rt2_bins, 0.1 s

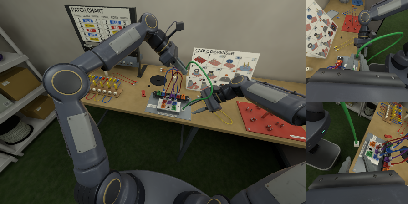R 472 -101 133, -9 69 -72, 87 41 29, 40. L 513 -18 324, 3 -73 -68, -100 -3 0, 16. Base. Camera 51 17 593, 66 15 -73, 22 -97 0

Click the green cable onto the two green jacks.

0 125 135 130 126 127 126 161 128 128 128 128 128 128 255 128 128 128
